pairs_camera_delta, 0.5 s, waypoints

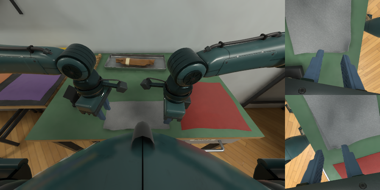R 89 76 373, 0 64 77, 14 -76 63, 34. L -141 64 381, 0 65 76, -20 75 -63, 33. Base. Head 0 50. Camera 1228, 0 -64 -77

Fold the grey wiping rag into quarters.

R: position x=-33 y=-1 z=+1 rotation rx=+3.2 ry=+13.4 rz=+17.3 grip=+5 | L: position x=+7 y=-37 z=+28 rotation rx=-2.2 ry=+20.9 rz=+23.7 grip=+6 | head pan=+0.1 tilt=+0.0
